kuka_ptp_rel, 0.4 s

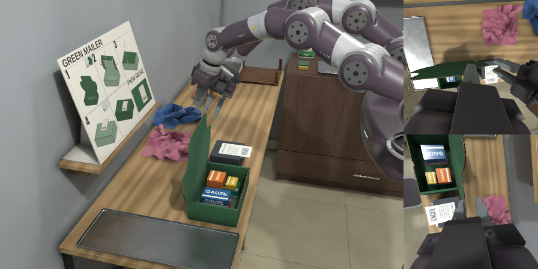R joints 10 56 15 67 47 39 -140, 623 -180 232, 29 42 -86, 95 0 32, 28. L joints -26 72 -17 58 -4 49 12, 639 -80 316, 31 -9 -95, -27 -96 1, 0. Torso joints 947. Base. Camera 343 1039 841, 22 -85 -49, -97 -25 0

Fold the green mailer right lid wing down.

R: PTP_REL {A1 0.00, A2 0.08, A3 -0.04, A4 -0.08, A5 -0.05, A6 0.04, A7 0.06}
L: PTP_REL {A1 -0.02, A2 0.09, A3 0.39, A4 0.63, A5 -0.50, A6 -2.67, A7 -1.04}
